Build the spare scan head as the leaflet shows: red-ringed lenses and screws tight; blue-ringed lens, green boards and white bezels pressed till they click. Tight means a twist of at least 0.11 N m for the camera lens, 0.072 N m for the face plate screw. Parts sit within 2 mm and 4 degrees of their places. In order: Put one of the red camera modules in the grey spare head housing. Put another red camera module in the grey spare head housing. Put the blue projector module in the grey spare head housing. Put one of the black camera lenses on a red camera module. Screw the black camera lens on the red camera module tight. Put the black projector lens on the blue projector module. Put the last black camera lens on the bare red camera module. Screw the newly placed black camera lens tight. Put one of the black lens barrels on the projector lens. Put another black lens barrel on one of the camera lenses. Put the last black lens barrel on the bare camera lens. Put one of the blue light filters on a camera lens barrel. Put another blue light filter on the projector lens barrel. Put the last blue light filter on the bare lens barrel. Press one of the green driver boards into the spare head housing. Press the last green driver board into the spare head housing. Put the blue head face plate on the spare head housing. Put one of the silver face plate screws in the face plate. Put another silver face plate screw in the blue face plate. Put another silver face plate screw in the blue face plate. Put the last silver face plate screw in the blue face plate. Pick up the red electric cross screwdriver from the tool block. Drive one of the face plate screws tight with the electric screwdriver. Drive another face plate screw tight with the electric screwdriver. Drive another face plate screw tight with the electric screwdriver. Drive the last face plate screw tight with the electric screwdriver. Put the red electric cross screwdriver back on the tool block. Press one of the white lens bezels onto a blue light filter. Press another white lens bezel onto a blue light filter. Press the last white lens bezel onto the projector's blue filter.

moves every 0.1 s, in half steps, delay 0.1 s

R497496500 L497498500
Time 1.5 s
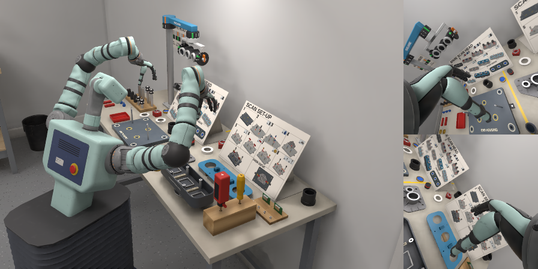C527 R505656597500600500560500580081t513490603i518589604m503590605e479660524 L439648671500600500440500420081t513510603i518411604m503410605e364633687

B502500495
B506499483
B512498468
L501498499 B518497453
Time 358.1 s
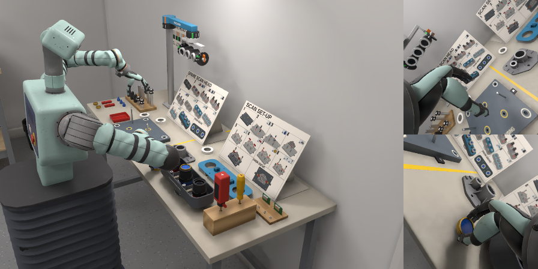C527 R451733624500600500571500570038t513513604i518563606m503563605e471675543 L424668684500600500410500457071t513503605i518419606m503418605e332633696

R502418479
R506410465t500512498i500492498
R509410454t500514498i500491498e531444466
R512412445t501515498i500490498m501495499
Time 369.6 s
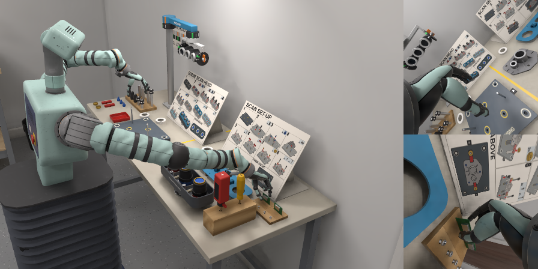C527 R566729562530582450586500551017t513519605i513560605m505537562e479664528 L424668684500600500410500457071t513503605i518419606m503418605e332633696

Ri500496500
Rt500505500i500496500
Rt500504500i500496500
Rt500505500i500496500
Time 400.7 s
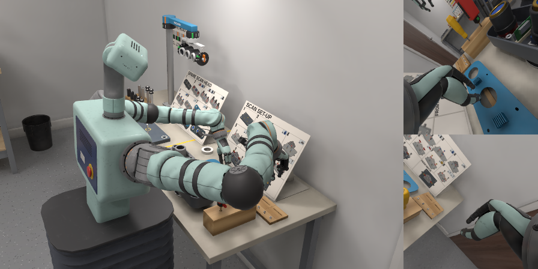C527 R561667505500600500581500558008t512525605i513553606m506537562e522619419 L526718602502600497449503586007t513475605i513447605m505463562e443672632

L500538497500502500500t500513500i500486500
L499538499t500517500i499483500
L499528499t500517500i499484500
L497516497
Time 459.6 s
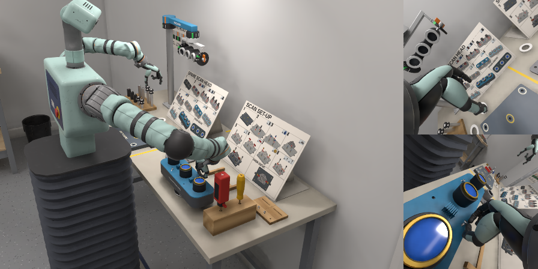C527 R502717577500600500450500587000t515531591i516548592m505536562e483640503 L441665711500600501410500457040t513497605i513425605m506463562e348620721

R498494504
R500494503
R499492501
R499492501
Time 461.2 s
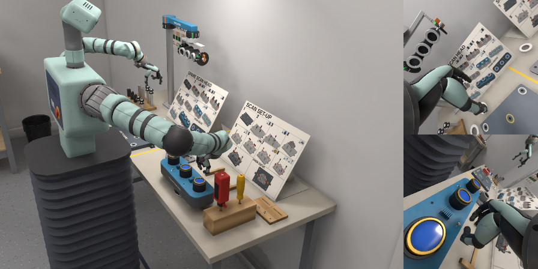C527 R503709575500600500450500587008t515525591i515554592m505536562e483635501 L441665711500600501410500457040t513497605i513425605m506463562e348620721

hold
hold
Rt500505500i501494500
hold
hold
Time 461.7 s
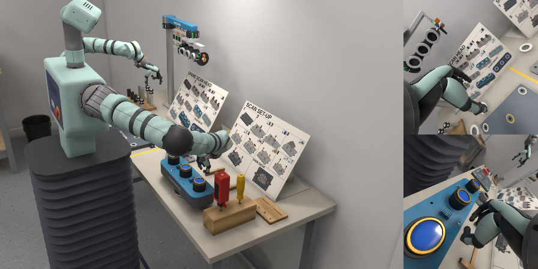C527 R503709576500600500450500587005t515526591i515552592m505536562e483635501 L441665711500600500410500457040t513497605i513425605m506463562e348620721

hold
Ri500499500
Rt500502500
Rt500500499i500497499m500500499
Rt500501500i500499500m500500501
hold
Rm500500501
hold
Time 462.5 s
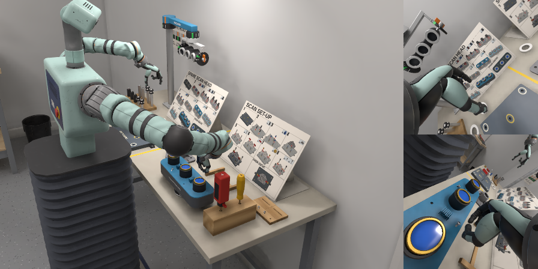C527 R503709575500600500450500587000t515530591i516547592m505536563e483635501 L441665711500600501410500457040t513497605i513425605m506463562e348620721

hold
R497498500
R494500503
R490504507
R485508508
R484510509
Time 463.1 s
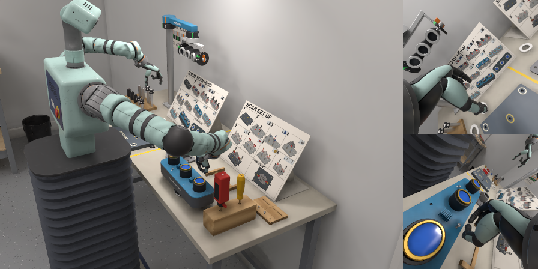C527 R502710577500600500450500587000t515530591i516547592m505536563e483636501 L441665711500600501410500457040t513497605i513425605m506463562e348620721

R484510512501500499500e505504509
R485510511
R490512507
R493514504
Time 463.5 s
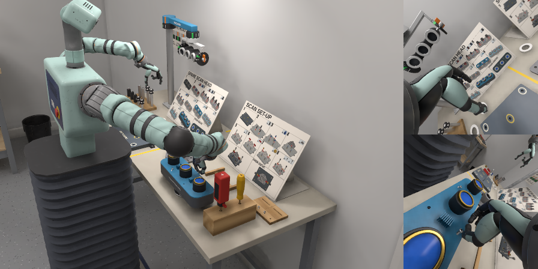C527 R499713579500600501450500587000t515530591i516547592m505536563e483637502 L441665711500600501410500457040t513497605i513425605m506463562e348620721

R496514501
R497512500
R499508499
R499504499
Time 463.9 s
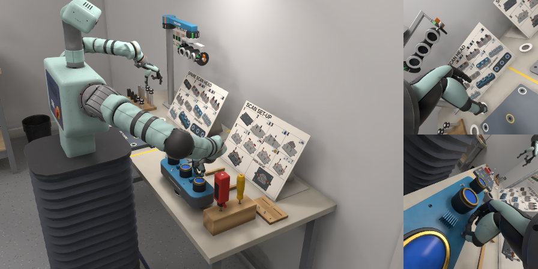C527 R499717579500600501450499587000t515531591i516547592m505536563e483639503 L441665711500600500410500457040t513497605i513425605m506463562e348620721

hold
hold
R500500497
R502502493497500500500
R502502493t499500500
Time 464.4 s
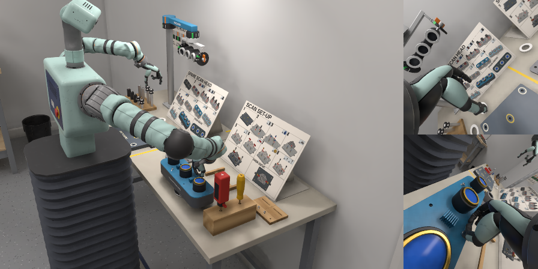C527 R499717579500600500450500587000t515532590i516547592m505536563e483639503 L441665711500600500410500457040t513497605i513425605m506463562e348620721

R502500493t499498501
R503500492
R505500490
Rt500496503
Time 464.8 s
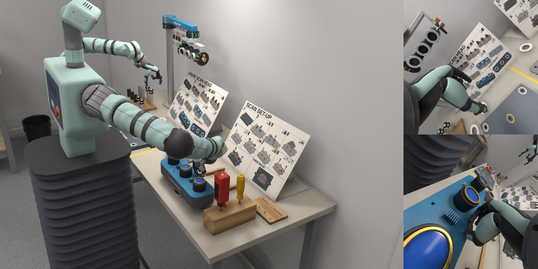C527 R499717578500600499450501587000t514534589i516547592m505536563e483639503 L440665711500600500410500457040t513497605i513425605m506463562e348620721

R500498494t500495503
R499498499
R497498500t500494503
R497498500
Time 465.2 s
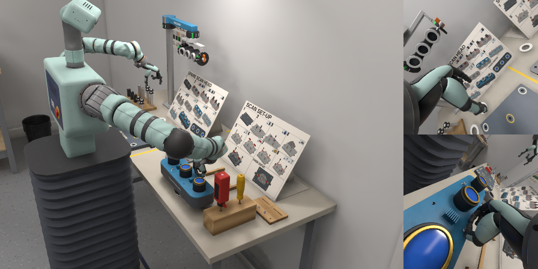C527 R500717578500600499450501587000t515532590i516547592m505536563e483639503 L441665711500600500410500457040t513497605i513425605m506463562e348620721

R497496500t500495503
R499494499
R500492497
R499492499
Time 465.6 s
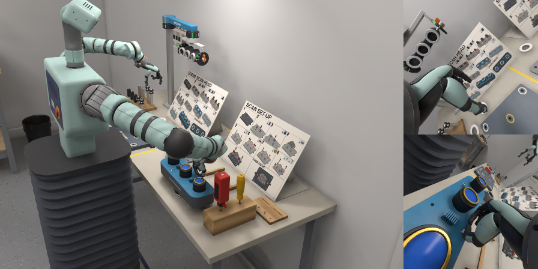C527 R499716578500600499450501587000t514529592i516547592m505536563e483639503 L441665711500600500410500457040t513497605i513425605m506463562e348620721

R499492499t500499500
R499492499t500503499
Rt500503498
Rt500503498
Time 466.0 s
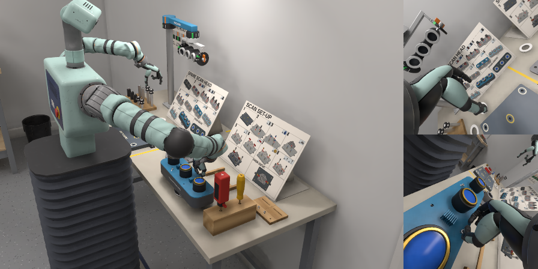C527 R500715578500600499450501587001t514529592i516547592m505536563e483638502 L441665711500600501410500457040t513497605i513425605m506463562e348620721

R497498500
hold
hold
R507484493t500495500i499506499
R515470486t500494500i499507499
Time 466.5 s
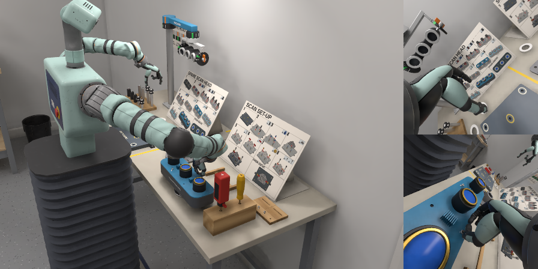C527 R500715578500600499450501587000t514531590i516548592m505536563e483638503 L441665711500600500410500457040t513497605i513425605m506463562e348620721

R515470486501500501500t500494500
R513476488
R507484493
hold
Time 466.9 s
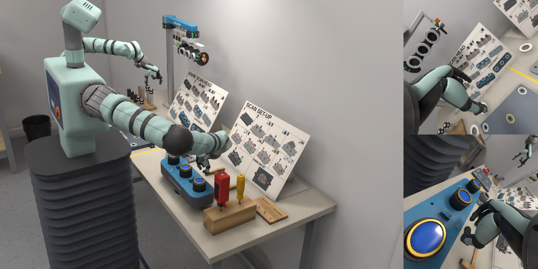C527 R503709575500600500450500587008t514524590i515554591m505536563e483635501 L441665711500600501410500457040t513497605i513425605m506463562e348620721

hold
hold
R484492506501506499500t500505500i500496500
R465486515501512499500
R445484523500514500500i500496500
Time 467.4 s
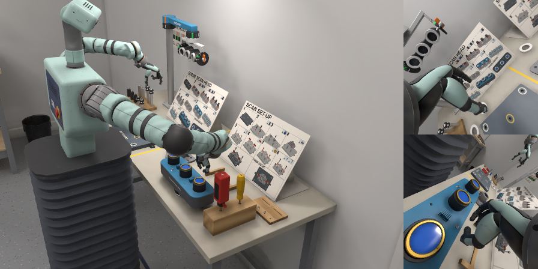C527 R502709576500600500452500588008t514525590i515554591m505536563e483634500 L441665711500600500410500457040t513497605i513425605m506463562e348620721

R429482532500514500500i500496500
R423488538500516500500
R423500538500516500500t500501500
R429508532500514500500t500499500i500499500m500500499
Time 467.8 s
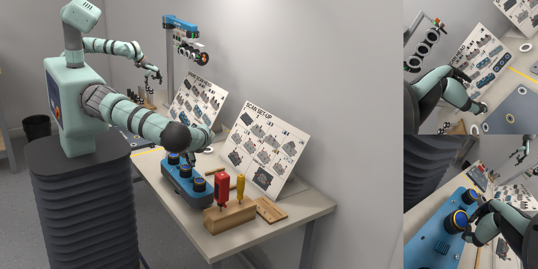C527 R488706583500600500463500593001t515529590i515549591m505536563e482631499 L441665711500600501410500457040t513497605i513425605m506463562e348620721

R439510526501512501500t500501499i500498499m500500498
R457510518500512500500t500499500i500499500m499500500
R471506513501510499500t500502499i500498499m500500499e504512507
R484502506t500501501i500501501m500500501
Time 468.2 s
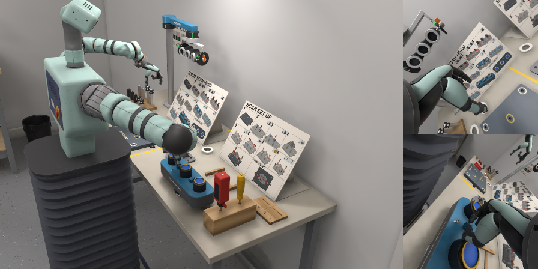C527 R475709589500600499472501596000t515530590i515547591m505536561e483635501 L441665711500600500410500457040t513497605i513425605m506463562e348620721

Rt500502500i500499500
Ri500499500m500500498
Ri500501500m500500501
Ri500501500m500500501
R500502500500502500500
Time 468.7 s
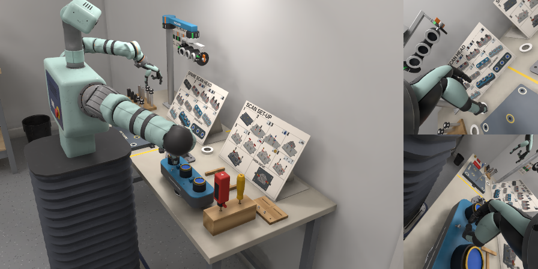C527 R473709590501600500474500597000t515531590i516547591m505536561e483635501 L441665711500600500410500457040t513497605i513425605m506463562e348620721

R503506500
R503510500
R504516502499500501500
R506518500
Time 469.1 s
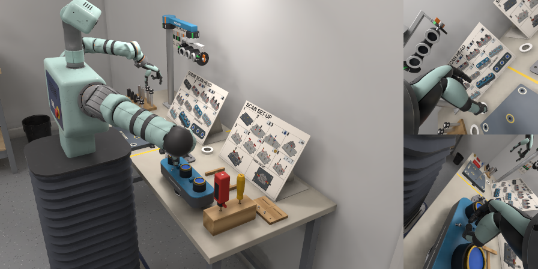C527 R474711590501600500475500597000t515531590i516548591m505536562e483636502 L441665711500600500410500457040t513497605i513425605m506463562e348620721

R504516499500502500500
R500514500
R499512499
R499510499
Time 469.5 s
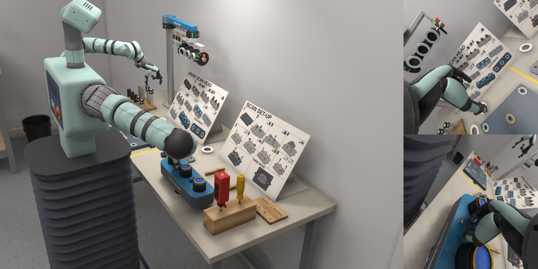C527 R475715590500600500476500597000t515531590i516548591m505536562e483639503 L441665711500600500410500457040t513497605i513425605m506463562e348620721

R499510501
R499504501
Ri499501501
hold
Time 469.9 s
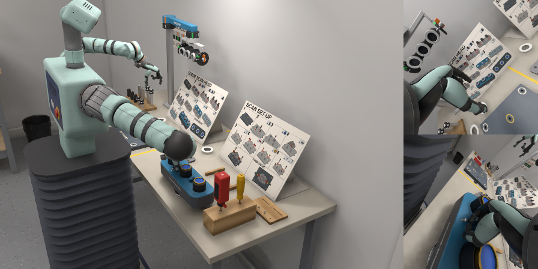C527 R475717590500600500476500597000t515531590i516547591m505536562e483640503 L441665711500600501410500457040t513497605i513425605m506463562e348620721

R499498501500500500500i499502501
hold
hold
R496496501
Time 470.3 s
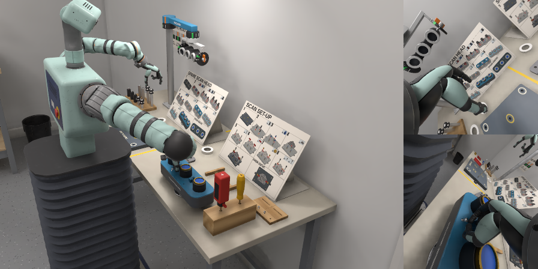C527 R475717590500600501476499597000t515531590i515547592m505536562e483640503 L441665711500600501410500457040t513497605i513425605m506463562e348620721

R493496501497500500500
R493496501
R491494502i500502500
R490494501
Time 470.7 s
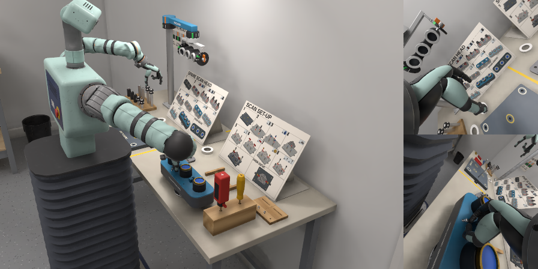C527 R474717590500600500476500597000t515531590i515547592m505536562e483641503 L441665711500600501410500457040t513497605i513425605m506463562e348620721

R492494500
R492494500
R492496500
R494496500i499501500
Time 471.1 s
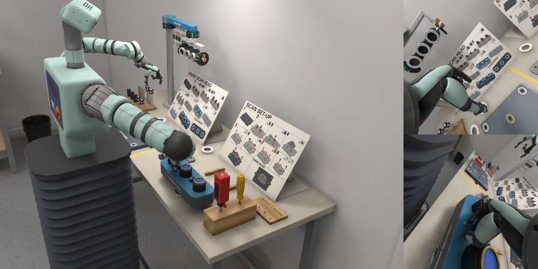C527 R473717590500600499476500597000t515531590i515548592m505536563e483641503 L441665711500600501410500457040t513497605i513425605m506463562e348620721

Rt500500501
R500496500
R503496500
R503494500
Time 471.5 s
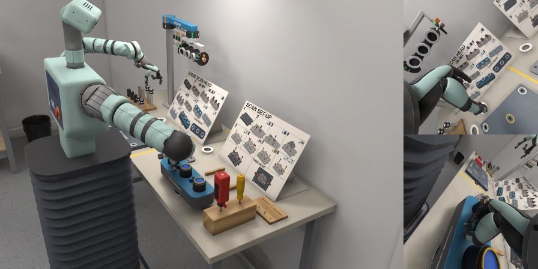C527 R472716590500600499475501597000t514531590i515549592m505536563e483641503 L441665711500600501410500457040t513497605i513425605m506463562e348620721

R504494502
R503494500
R500492500i499500500
R500492500
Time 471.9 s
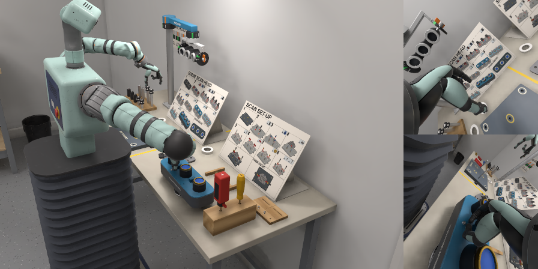C527 R473716590500600499475501597000t514531591i515548592m505536563e483640503 L441665711500600501410500457040t513497605i513425605m506463562e348620721

R500492500
Ri500499500
hold
hold
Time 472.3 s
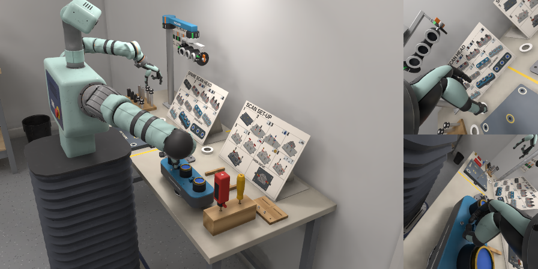C527 R473715590500600499475501597000t514531591i515548592m505536563e483639503 L441665711500600500410500457040t513497605i513425605m506463562e348620721

R497484497
R496472496
R496472496
R497478497503498500500
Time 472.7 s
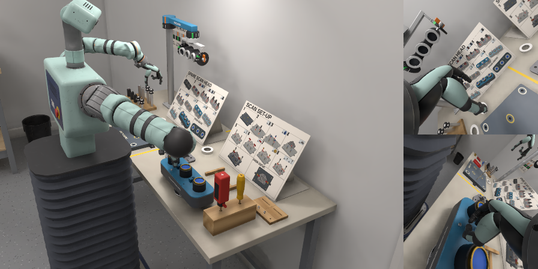C527 R473711590500600499476501597000t514531591i515548592m505536563e483637502 L441665711500600500410500457040t513497605i513425605m506463562e348620721

R497488497
hold
hold
hold
R504494499499514499500t500494500i499505500
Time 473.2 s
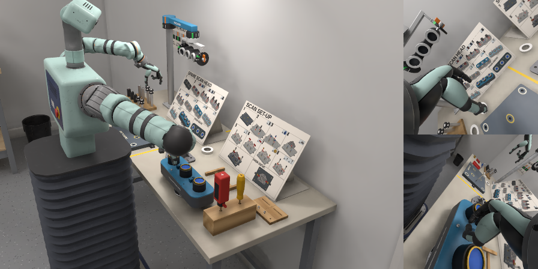C527 R473709589500600500475500597000t514531591i515548592m505536563e483635501 L441665711500600500410500457040t513497605i513425605m506463562e348620721

R517488498500528497500t500493500i499507500
R543478493500540494500
R570470490499548493500
R585464490500548494500
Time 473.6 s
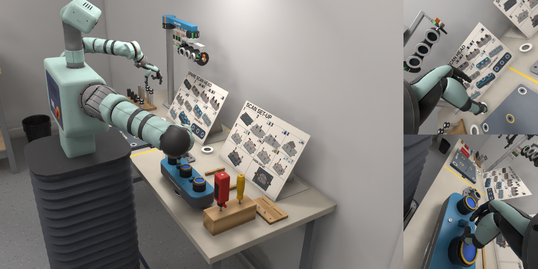C527 R480706589502600499499501600008t514525591i515554592m505536563e481634499 L441665711500600500410500457040t513497605i513425605m506463562e348620721

R593462489500544494500
R591460490499542493500
R591458490499542493500
R591458490499546493500
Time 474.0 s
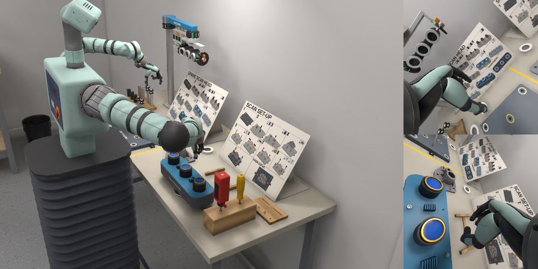C527 R501698587506600498532500595008t514525591i514555592m505536563e481630497 L441665711500600500410500457040t513497605i513425605m506463562e348620721

R590458488496550493500
R581462485496554493500
R574468481495556491500
R568484470493558493500
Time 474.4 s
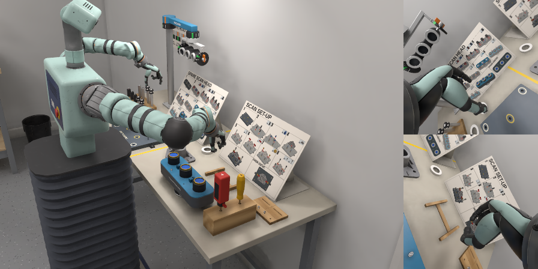C527 R520690584508599492566500575008t514525591i514555592m505536563e483628499 L441665711500600501410500457040t513497605i513425605m506463562e348620721

R563500462493558495500
R562520449493554495500
R559536438493548495500
R555546433493544495500
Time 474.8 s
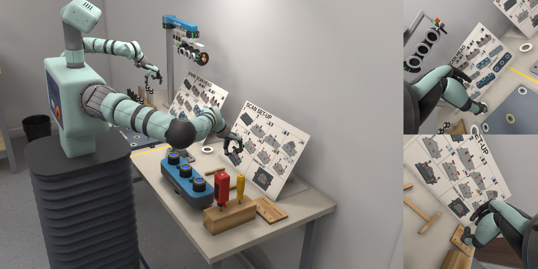C527 R535692574506599485591501540008t514525591i514555592m505536563e485630503 L441665711500600500410500457040t513497605i513425605m506463562e348620721

R553552433494540497500
R550558436493536498500
R548560437493536498500e507532523
R545564437494538500500e509532527
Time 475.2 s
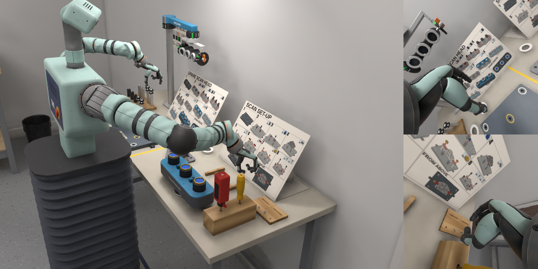C527 R548704560502598479599501511009t514524591i514555592m505536563e485636505 L441665711500600501410500457040t513497605i513425605m506463562e348620721

R542566440494540500500
R532562455493542498500
R521556470493540498500
R509546483494524500500
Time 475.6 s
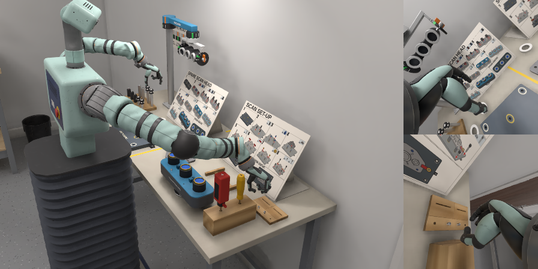C527 R556719549494597476598501479009t514524591i514555592m505536563e487645513 L441665711500600501410500457040t513497605i513425605m506463562e348620721

R500534494497508500500
R497518500
hold
R497498500
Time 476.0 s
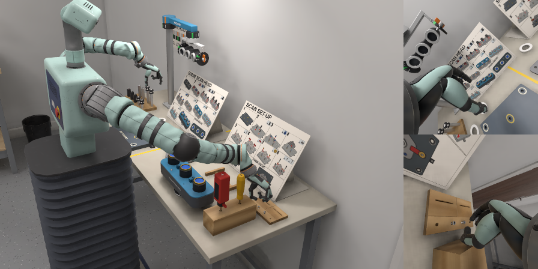C527 R557725547492597475596500472009t514524591i514555592m505536563e488650518 L441665711500600501410500457040t513497605i513425605m506463562e347620721

hold
R497498500
hold
R499502501494500503500
R500512506483500505500
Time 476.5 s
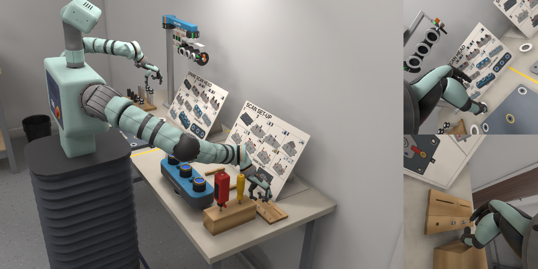C527 R557725547492596475596500472009t514524591i514555592m505536563e488650518 L441665711500600500410500457040t513497605i513425605m506463562e348620721

R501524510473500506500
R502538511466498510500
R501536510470498509500
R497524506
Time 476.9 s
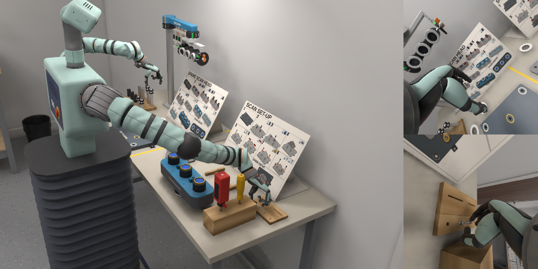C527 R558732549487588455596501473009t514524591i514555592m505536563e489656531 L441665711500600501410500457040t513497605i513425605m506463562e348620721

R496512501
hold
hold
hold
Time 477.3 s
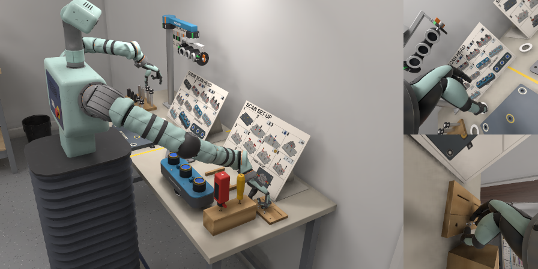C527 R557735549486587452596500473008t514525591i514555592m505536563e489659537 L440665711500600501410500457040t513497605i513425605m506463562e347620721

R499498499
Rt500505500i500495500
R499498496i501495500
Ri501495500
